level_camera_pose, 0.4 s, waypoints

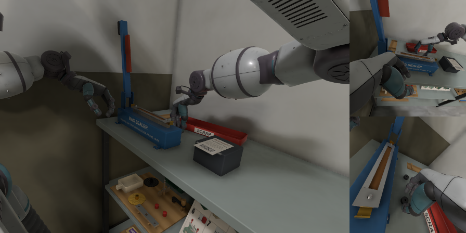R 50 293 825, 0 100 0, -39 0 92, 35, tips 22 30 153, 34 86 154, 9 85 154. L -255 227 737, 53 70 -47, -58 -11 -81, 30, tips 21 -33 153, 30 -83 155, 6 -83 155. Base. Camera 334, 3 29 96, 99 -10 0
R512573456500600500461500592035t500500500i500500500m500500500 L436557434553570453442489419030t500500500i500500500m500500500 B500500500

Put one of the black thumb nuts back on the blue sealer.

R512578456500600500461500592035 L436557434553570453442489419031
